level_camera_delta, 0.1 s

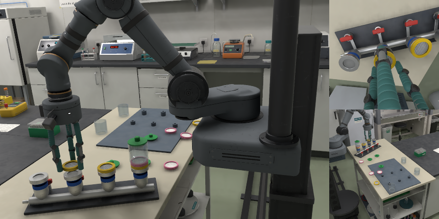R -301 428 846, -1 100 0, 80 1 60, 52. Base. Camera 564, -2 31 95, 100 6 0

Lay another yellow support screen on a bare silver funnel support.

R500503500500500500492 B500500500
